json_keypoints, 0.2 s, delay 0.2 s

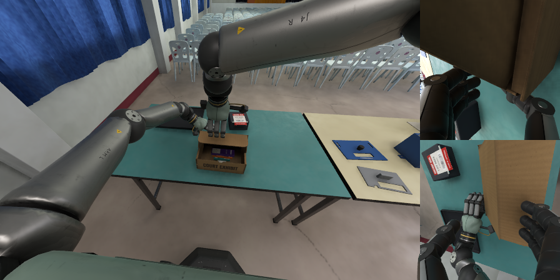R 582 20 272, 39 -2 -92, -92 3 -39, 90, tips 0 -55 145, 23 53 147, 0 53 147, -23 53 146. L 724 51 51, -7 -70 -71, 7 70 -71, 28, tips 0 24 145, 23 -22 146, 0 -22 147, -23 -22 147. Base. Head 6 46. Camera 137 9 629, 69 7 -72, 10 -99 0
{"right": {"points": [535.1, 22.8, 382.1, 632.5, 18.3, 293.1, 531.4, 21.8, 250.2], "thumb": [0.0, -54.8, 144.7], "index": [23.0, 52.8, 146.8], "middle": [0.0, 52.8, 146.6], "ring": [-23.0, 52.5, 146.2]}, "left": {"points": [731.4, 135.3, 136.3, 725.3, 67.8, 34.4, 721.8, 34.1, 68.2], "thumb": [0.0, 23.7, 144.7], "index": [23.0, -22.1, 146.1], "middle": [0.0, -21.8, 146.7], "ring": [-23.0, -22.0, 146.8]}, "base": [0.0, 0.0, 0.000], "head": [0.101, 0.797]}

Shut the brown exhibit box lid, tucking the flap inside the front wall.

{"right": {"points": [524.7, 23.9, 345.6, 621.2, 19.3, 255.7, 519.6, 22.7, 213.7], "thumb": [0.0, -55.0, 144.5], "middle": [0.0, 52.8, 146.7], "ring": [-23.0, 52.8, 146.2]}, "left": {"points": [731.0, 135.2, 137.0, 724.9, 67.6, 35.2, 721.4, 34.0, 68.9], "thumb": [0.0, 24.4, 144.6], "index": [23.0, -22.2, 146.8], "middle": [0.0, -21.4, 147.0], "ring": [-23.0, -22.1, 146.8]}, "head": [0.098, 0.797]}
